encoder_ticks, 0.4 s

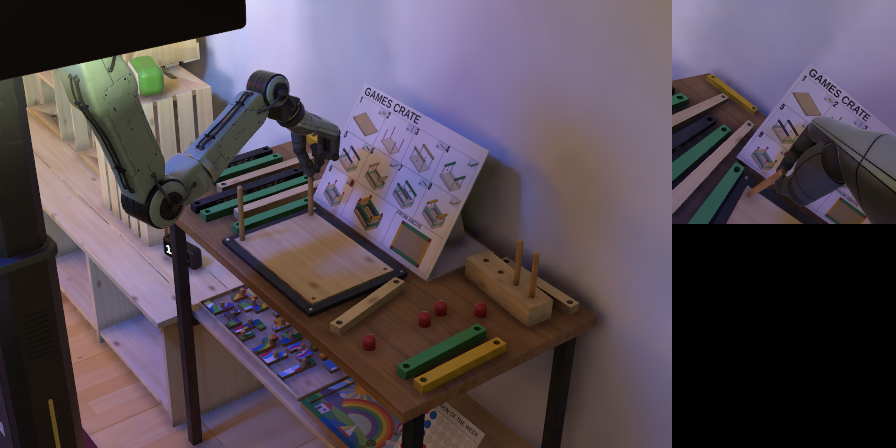R joints -13 11 105 -9 -80 13, 632 115 140, 0 -1 -100, 100 -2 0, 0, tips 16 46 148, 22 65 150, 8 54 85, -14 51 75. Torso joints 745. Base. Camera -604 -1616 1289, 51 68 -52, 80 -60 0
1899,2176,3242,1947,1139,2193,0,16,46,148,22,65,150,8,54,85,-14,51,75,745,0,0,2048

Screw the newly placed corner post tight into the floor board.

1898,2177,3242,1947,1138,2194,6,19,38,149,21,73,151,8,53,85,-13,51,74,745,0,0,2048
